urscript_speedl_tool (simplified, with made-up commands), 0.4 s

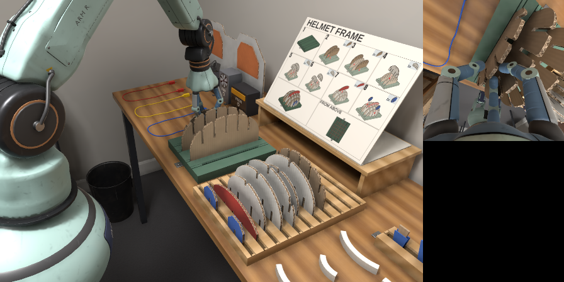R -25 493 958, 8 100 5, 49 1 -87, 27, tips 0 -26 146, 16 11 146, -17 10 146. Base. Camera 587, -1 53 85, 100 1 0

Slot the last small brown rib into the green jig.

speedl(in_tool([0.003, 0.001, -0.032, 0.00, 0.00, 0.00]), a=5)
rq_move(188)
set_thumb([0.000, 0.012, 0.003])
set_index([0.003, -0.002, 0.002])
set_middle([0.000, 0.000, 0.000])
set_base([0.000, 0.000, 0.000])
